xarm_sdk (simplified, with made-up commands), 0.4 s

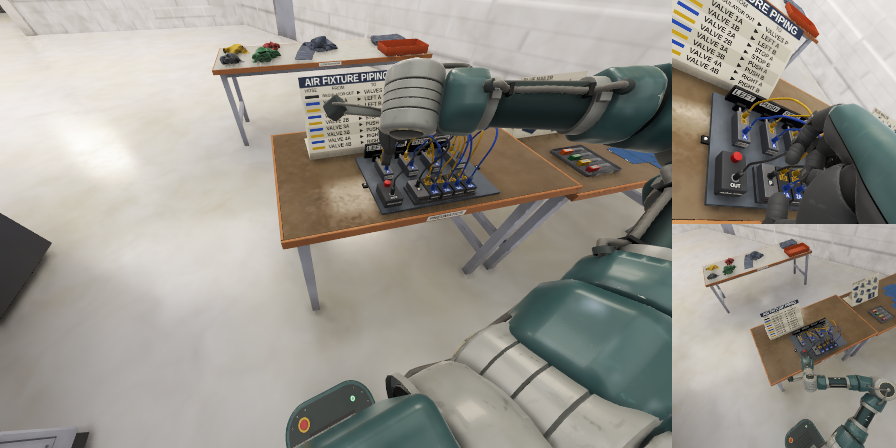R 483 -307 1202, 18 -17 -97, 81 -53 25, 16, tips 18 26 106, 17 68 107, 6 44 74, -10 41 66, -21 39 59. Base. Head -23 50. Camera 123 -35 1483, 59 -24 -77, -39 -92 0
arm.set_servo_cartesian([483.2, -307.4, 1201.8, 165.5, 2.5, 56.3])
arm.set_gripper_position(138)
arm.move_thumb(17.8, 25.6, 105.9)
arm.move_index(17.4, 68.3, 107.5)
arm.move_middle(6.3, 44.0, 73.9)
arm.move_ring(-10.0, 40.5, 65.8)
arm.move_little(-21.4, 39.0, 59.3)
base.move(0.0, 0.0, 0.0)
head.move(-22.8, 50.4)

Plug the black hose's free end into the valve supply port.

finish()
